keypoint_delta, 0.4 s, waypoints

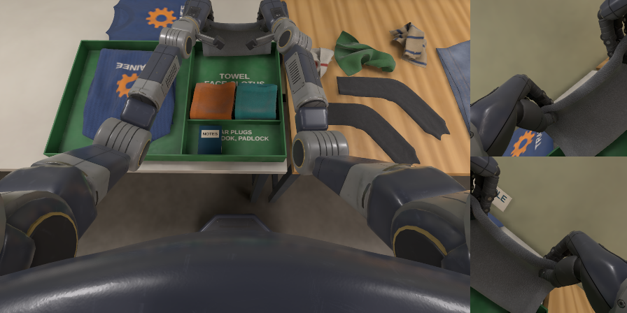R 87 550 685, -14 81 57, -19 -59 79, 3, tips 16 33 126, 23 51 126, 4 51 126, -13 48 122, -27 49 110. L -84 549 687, 14 81 57, -20 59 -78, 3, tips 16 -32 125, 21 -50 126, 4 -50 126, -12 -47 122, -27 -49 110. Base. Head 0 69. Camera 683, 0 93 36, 100 0 0

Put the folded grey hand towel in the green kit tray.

R498555411498495507500500500t503535485i496483492m501490495r500500500l500500500 L497555411504495507502500499t503468486i498517492m500510495r500499500l500500500 B500500500
